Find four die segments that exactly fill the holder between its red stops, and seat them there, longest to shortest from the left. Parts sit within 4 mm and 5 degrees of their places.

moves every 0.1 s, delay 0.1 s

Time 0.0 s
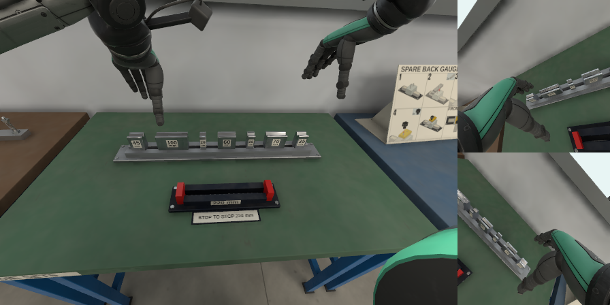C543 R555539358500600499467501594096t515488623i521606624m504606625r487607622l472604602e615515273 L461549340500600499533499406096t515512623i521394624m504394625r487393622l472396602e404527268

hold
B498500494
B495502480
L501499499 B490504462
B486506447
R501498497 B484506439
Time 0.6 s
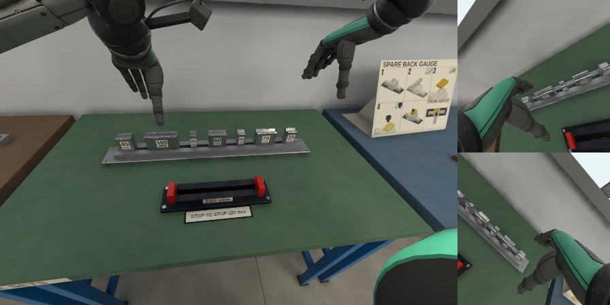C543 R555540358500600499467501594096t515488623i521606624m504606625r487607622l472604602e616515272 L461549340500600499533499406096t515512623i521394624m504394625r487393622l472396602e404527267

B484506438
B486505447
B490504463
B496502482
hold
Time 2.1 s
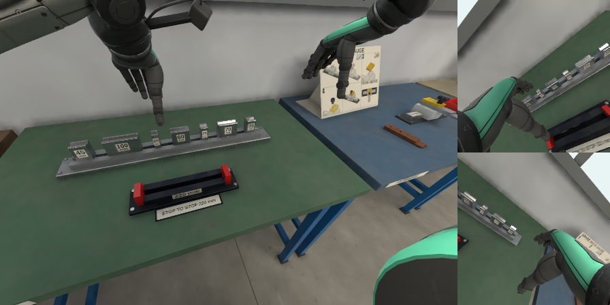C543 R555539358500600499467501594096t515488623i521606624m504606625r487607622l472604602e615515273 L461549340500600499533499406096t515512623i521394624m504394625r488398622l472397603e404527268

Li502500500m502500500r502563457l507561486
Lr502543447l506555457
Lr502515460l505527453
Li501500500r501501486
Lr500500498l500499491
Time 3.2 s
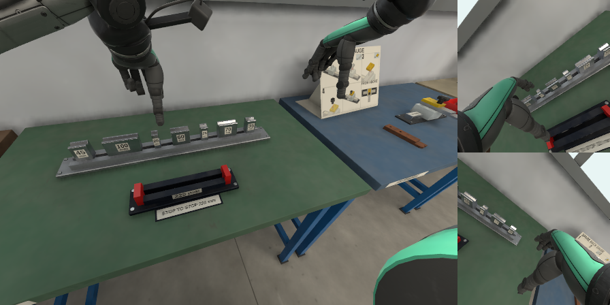C543 R555539358500600499467501594080t515488623i517605624m505560610r488569617l473581609e615515273 L461549340500600499533499406096t515512623i524395624m506394625r490460567l479461560e404527268

Rr502485460l504473453
Rm501497492r501498486l501496471
Rm501500494r500500498l500501493
Rr500500497l501500497
Rm500501497l500500498
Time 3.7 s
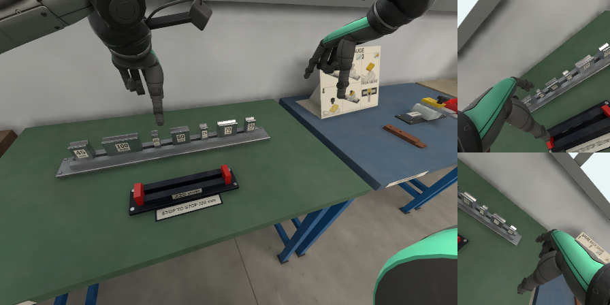C543 R555539358500600499467501594072t515488623i515605624m506543576r490540570l479539562e615515273 L461549340500600499533499406096t515512623i524395624m506394625r490460566l479461560e404527268

R503500500500501500500r500500498
R507500499500502501500r500500499
R512501499500503501500e505515498
R514503498499503502500e505517498
R514504499499503502500e505521499
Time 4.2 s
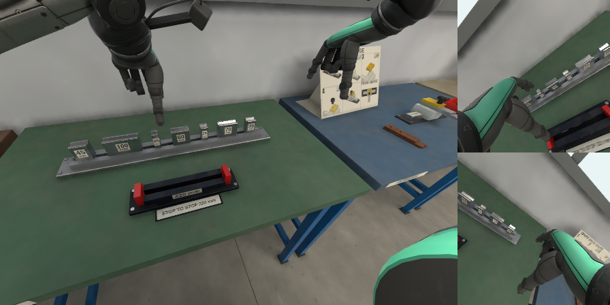C543 R558540358499600499470500595072t515488623i515605624m506544574r490540566l479539560e617521272 L461549340500600499533499406096t515512623i524395624m506394625r490460566l479461560e404527268

R511505499499503502500e503527504
R506506499499502501500e500529509
R500506500499501501500e497527512 Le499500500
R494505500e494525515
R488501501500498500500e490522520
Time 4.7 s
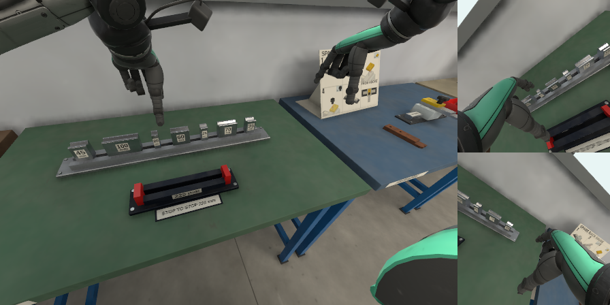C543 R561543358495600498473501596072t515488623i515605624m506544574r490540566l479539560e617534277 L461549340500600499533499406096t515512623i524395624m506394625r490460566l479461560e404527268

R484499500500497499500e489519520
R482497501500497498500e486514523
R481495501501497498500e487510520
R483494501501497498500e489506516
R488495500501498498500
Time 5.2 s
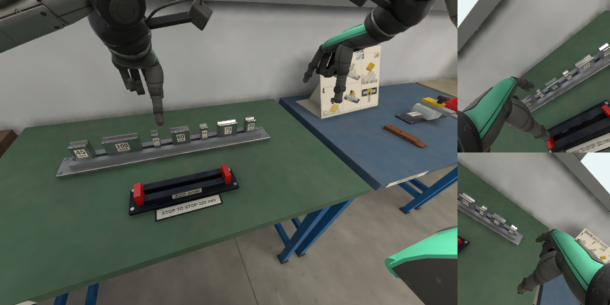C543 R553541358497600498469501595072t515488623i515605624m506544574r490540566l479539560e610541287 L461549340500600499533499406096t515512623i524395624m506394625r490460566l479461560e404527268

R494497499
hold
hold
hold
hold
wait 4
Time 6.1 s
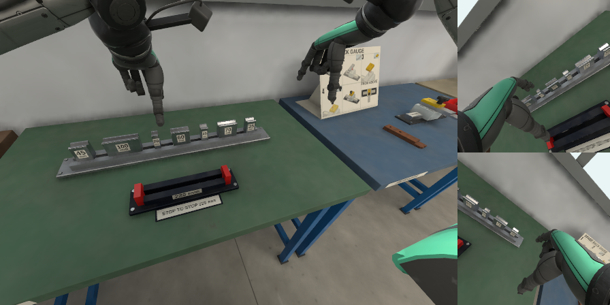C543 R550541358499600499468501595072t515488623i515605624m506544574r490540566l479539560e609542289 L461549341500600499533499406096t515512623i524395624m506394625r490460566l479461560e404527268

R491501500500500501500t500505502i500489502 L497501501t500495501i500509501m500506500
R479503500t500511502i500483502 L493502502500500499500t500489501i500514501m500511500
R464507501499499503500t500511501i500484501 L488504504501500498500t500489501i500514501m500512500
R452510502499499504500t500512500i500489500 L483505506501500496500t500487500i500511500m500512500
R445512502498500506500t500510500i500489500 L478507507502500495500t500488500i500511500m500512500
R442512502498500507500t500511500i500490500 L475509508502500494500t500487500i500511500m500512500
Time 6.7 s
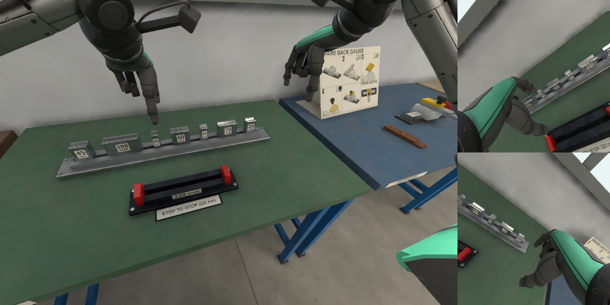C543 R534544359494600497467501594048t515502625i515586625m506544574r490540566l479539560e599547299 L456551343504600500533499406072t515498624i524412626m506409625r490460566l479461560e399530265

R442512502498500507500t500511500i500496500 L472510509503500492500t500488500i500504500m500512500
R442512501498500508500t500506500 L471511510504500491500t500495500i500505500m500505500
R443512501498500509500t500506500i501491499m500500499r500501499l500500499 L470511510504500491500t500497500m500504500
R443513502497500509500t500499500i500498500m500499500r500501500l501500500 L471510510504500490500i500502500
R443512502497500509500t500503500m500500501e467509514 L471510509504500490500t500491499i499504499m500506499r500500498l500500498
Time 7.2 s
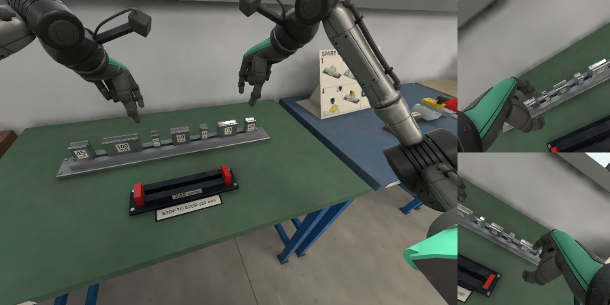C543 R505550359481598493467500594031t515514625i516575625m506544574r490540566l479539559e581554309 L442556348518598506533500406049t515486624i524422626m506421625r490460566l479461560e391538257

R443512502498500509500m500500501l500500501e467508512 L472511509504500490500t500499500i500501500m500501500r499500500l501500500
R443512502498500509500e466509509 L472512509504500490500t500493499i500504499m500504499r500500499l500500499
R443512502498500509500 L472511510504500490500t500503500i500499500m500498500r500500501l500500501
R443513502498500509500 L471513509503500491500
R442513502498500509500 L472515509503500491500
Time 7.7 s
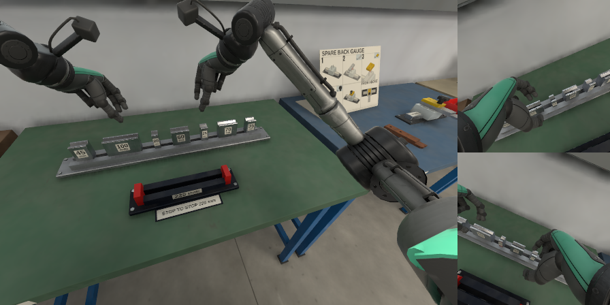C543 R475556360467594488467501594030t515516625i515577626m506544575r490541566l478539560e563558314 L428562353535593512532500405041t515481624i524425625m506424625r490460566l478461559e386545249

R442513503498501508500 L473518509503500491500
R443513503498501507500 L474520509503499493500
R443513502498500507500 L478521507502499495500
R443514502499500506500 L482521506502500497500
R444519502500501505500 L488520504
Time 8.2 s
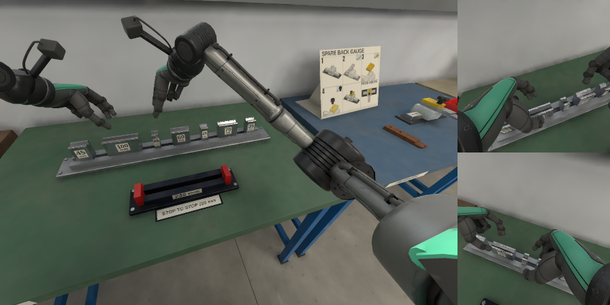C543 R445563361456588483466501594030t515516625i515577626m506544575r490541566l478539560e542560314 L416571358546587516533500406045t515484624i523423625m506423625r490460566l478461560e385550245

R448524502e462497494 L492518503e500504498
R458530502 L496514502e500503499
R470532502 L498510501e500502500
R484528501 L500508499e500502499
R494518501500500501500 L500504499
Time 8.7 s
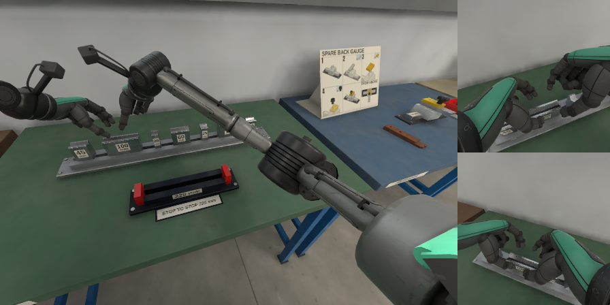C543 R423577361453587483467500594030t515516625i515577626m506544575r490541566l478539560e527560310 L413579359547587516532500405045t515484624i523423625m506423625r490460566l478461560e385552245

R500509501 L500502499
R501504500
hold
hold
hold
hold
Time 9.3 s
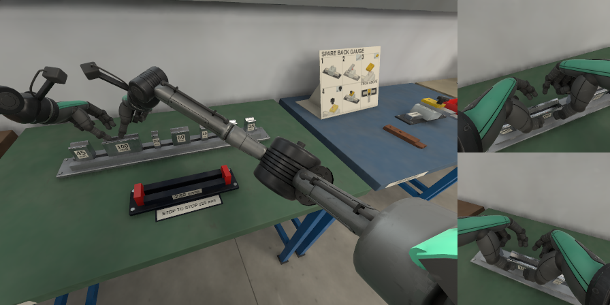C543 R422580361453587483467500594030t515516625i515577626m506544575r490541566l478539560e527562310 L413580359547587516533500405045t515484624i523423625m506423625r490460566l478461560e385553244

L501499500
L501498500
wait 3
R500506502t500503500i500497500 L501505501t500497500i500502500m500502500
R499513503t500506500i500495500 L501512502t500495500i500504500m500504500
R499522503i500495500 L501521502
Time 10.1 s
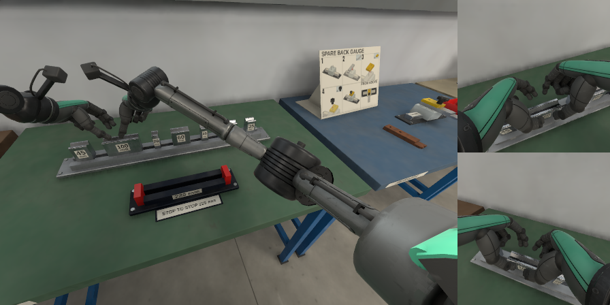C543 R422582362453586483467500594028t515517625i515576626m506544575r490541566l478539560e527562309 L413581359547587517533500405043t515482624i523424625m506424625r490460566l478461560e385553245

R498526503t500505500i500495500 L501524502t500496500i500504500m500504500
R499525502t500505500i500495500 L501522501t500497500i500504500m500504500
R500519500t500505500i500494500 L500516500t500497500i500504500m500504500
R501510499t500505500i500494500 L500509500t500497500i500504500m500504500
R501503500t500502500i500494500 Lt500497500i500504500m500504500
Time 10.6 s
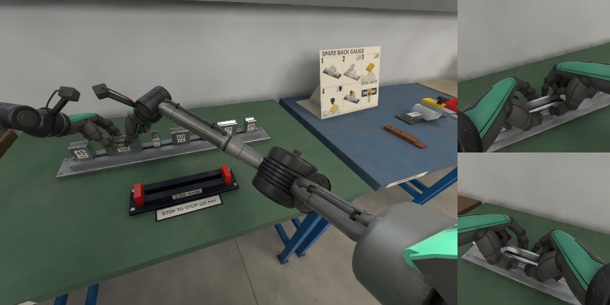C543 R421593363453587483467500594016t516525625i515568626m506544575r490541566l478539560e527566307 L413591360547587516533500405031t515477624i523431625m506430625r490460566l478461560e386557245

Rt500506498i501493498m500500499l500500499 Lt500497500i500504500m500504500
Rt501516495i502484495m500500497r500500497l501500497 Lt500497500i500499500m500499500
L500499499t500496500i500502500m500502500
Rt501519495i502483495m500500497r500500497 Lt501484496i499508498m500507497r500500498l501499498
R500498500t501517496i502485496m500500497r500500497l501501497 Lt502474491i498515496m500514495r500500497
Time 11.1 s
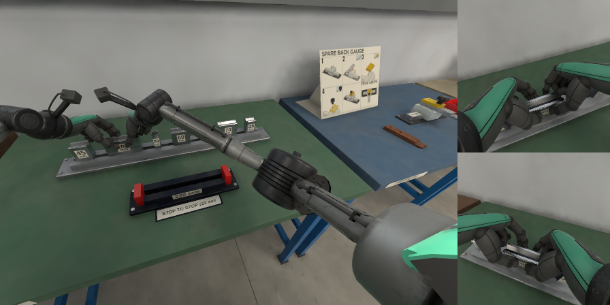C543 R421593363453587483467500594014t516526624i515566625m506544572r490541564l479539557e527566307 L413591360547587517533500405027t516474624i524432625m506432625r490460566l478461560e386557245

Rt501515496i502486496m500500497r500500497 L500499500t503471489i498517495m499516494l501500497
Rm500500497r500500497 L500498500t503470489i498517495m499516494r500500497l500500498
R500497500t501515496m500500497r500500497l500500498 L500496500r500500497l500500498
R500495500 L500495500r500500497l501500498
R500493500t501519495i502483495m500500497r500501497l500500498 L500493500500500499500t503470488r500500497l501499498
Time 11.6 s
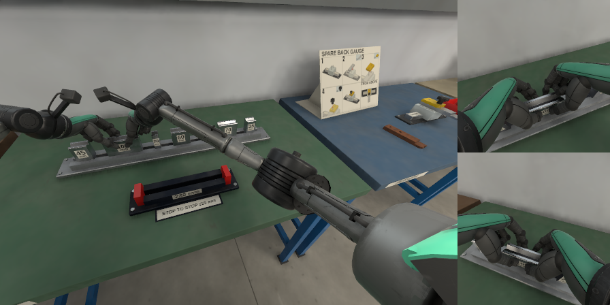C543 R421593363453587483467500594014t515526624i515566625m506544567r490541560l479540554e527566307 L413591360547587516533500405024t515473624i523434625m506434625r490460562l479460556e386557245

R501488499t502522493i503480493m500500497l500501498 L500488499
R501480499t503525492i504477492 L501480499r500499497l500500498
R501467498t504528490i505474490m500501498r499501498 L501467498
R504456497t504531489i505471488l500501499 L502455497r500499498l500500498
R512451489t504532488i504470487m500501499 L511451490e493482498
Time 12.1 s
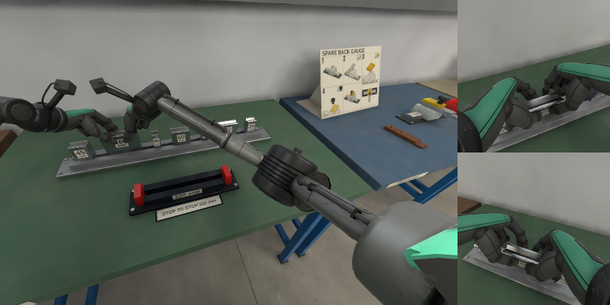C543 R422585363453587483467500595013t515527624i518566626m507544564r490542557l479541552e527562308 L413583360548586516533500406024t515473624i523434625m506434625r490459558l479460553e386553245

R523456480t503531488r500501499e523495510 L523456480e491484493
R536472470i506470487e536507507 L535471470r499499499l500499499e490491486
R544486464e544515502 L543485464e491497483
R548497460e547520498 L547496461e492500484
R547499461e546518496 L546497461r500499499e494501487
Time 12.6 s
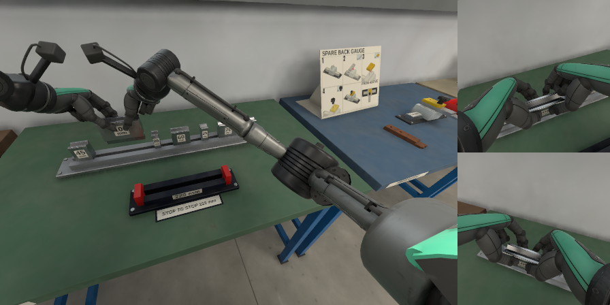C543 R436570351452586484468499595013t515527624i515566625m507545563r490543556l478542551e544566311 L428569348547587517533500406024t515473624i523434625m506434625r490458557l478459551e381549239

R547499461e545515493 L546497461e495501490
R546500461e545512491 L546498461e497501494
R545504462e544511488 L544502462e499502497
R541510465e542510485 L540507466e501505499
R528518476e532510485 L528516477e501508498
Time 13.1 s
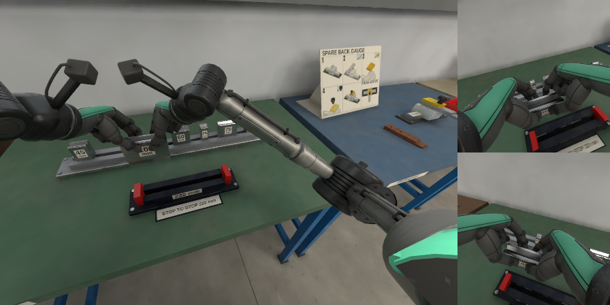C543 R459571332452586484467499595013t515527624i515566625m507545563r490543556l478542551e567573306 L451570329547587517533500406024t515473624i523434625m506434625r490458556l478459551e380550236

R514524488e521509487 L514521488e501509497
R504522496e510507492 L504520496e500508496
R501513499500500499500 L500512498e500505497
R500504499 Le500501498
L501498498
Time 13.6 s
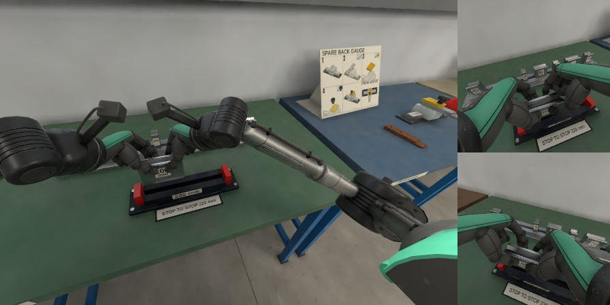C543 R464581327453587484467500595013t515527624i515566625m507545563r490543556l478542551e573576301 L456579324547587516533500406024t515473624i523434626m506434625r490458556l478459551e381554234

hold
hold
R497504498500501498500 L496504498500501497500
R494510496500501495500 L493511496500502495500
R493514495 L492514495
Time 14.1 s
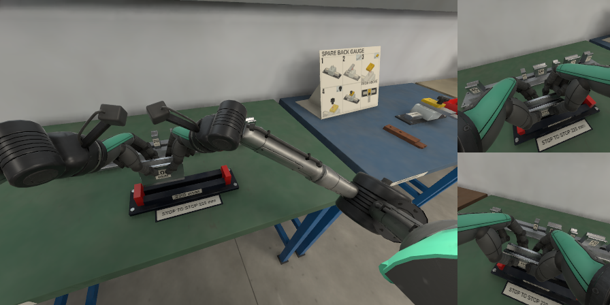C543 R464583327454587484468501595013t515527624i515566625m507545563r490543556l478542551e570577302 L455581324549586516532499405024t515473624i523434626m506434625r490458556l478459551e379555232

R496512496501500498500 L495512496
R500511498 L499510498
R501510499 L501509498
R501509500 L500508499
R500509499 L499508498
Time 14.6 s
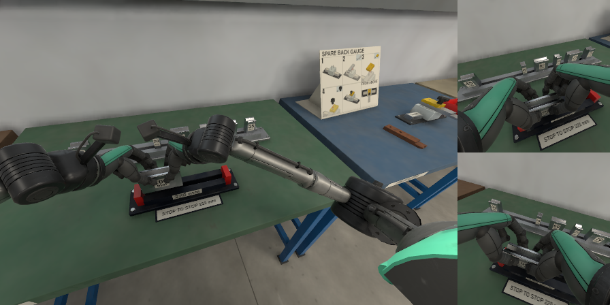C543 R462590326457589485468501595013t515527624i515566625m507545563r490543556l478542551e570579300 L454588323551585515532498405024t515473624i523434626m506434625r490458556l478459551e379557229

R498507498 L497507497
R496505497 L496504496
R497502497 L497501497
hold
hold
